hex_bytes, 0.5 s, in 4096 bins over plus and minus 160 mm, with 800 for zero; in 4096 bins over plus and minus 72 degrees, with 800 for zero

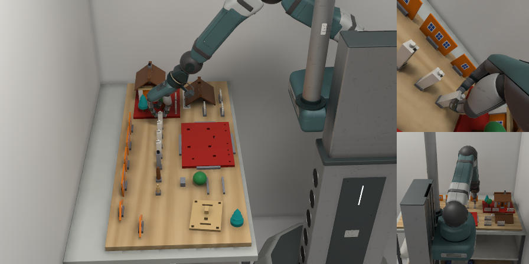R -140 1038 1519, 0 99 14, -100 0 -4, 5, tips 15 31 125, 16 60 126, 6 44 75. Base. Camera 1118, 0 59 81, 100 1 0

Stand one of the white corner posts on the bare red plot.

7E280170881281C81BFE58007F67F67F48197FB8018027C4800800800
